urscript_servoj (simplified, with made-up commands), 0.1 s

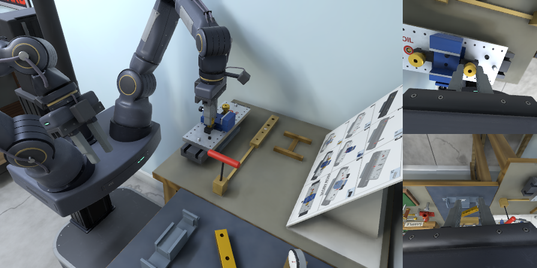R joints -57 -23 -15 126 -40 68 44, 315 -172 160, 49 5 -87, -11 99 0, 30. L joints 10 17 38 101 -29 77 43, 403 145 107, 1 -1 -100, 11 -99 1, 23. Torso joints 407. Base. Camera 729 -432 547, -42 68 -60, 84 54 2
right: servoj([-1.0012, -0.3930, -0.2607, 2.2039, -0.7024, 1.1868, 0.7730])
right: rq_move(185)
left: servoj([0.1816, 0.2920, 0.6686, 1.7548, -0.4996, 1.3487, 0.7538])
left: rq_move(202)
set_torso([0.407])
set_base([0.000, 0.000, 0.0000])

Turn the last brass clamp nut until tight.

left: servoj([0.2325, 0.3049, 0.7352, 1.7563, -0.5221, 1.3545, 0.2679])
left: rq_move(255)
set_base([0.000, 0.000, -0.0001])
